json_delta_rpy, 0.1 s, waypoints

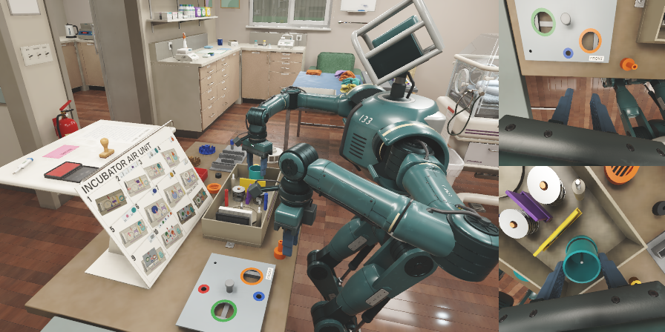R 436 -111 78, -1 0 -100, 78 -62 -1, 55. L 327 390 154, 0 -1 -100, -34 -94 1, 30. Base. Camera 377 952 630, 7 -89 -45, -100 -9 2

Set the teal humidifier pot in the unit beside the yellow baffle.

{"right": {"position": {"x": 0.2, "y": 0.4, "z": -2.9}, "rotation": {"roll": 0.3, "pitch": -0.3, "yaw": 0.0}, "grip": 0.45}, "left": {"position": {"x": -0.4, "y": -0.6, "z": -0.5}}, "base": {"forward": 0.4, "left": -0.2, "turn_left": 0.0}}
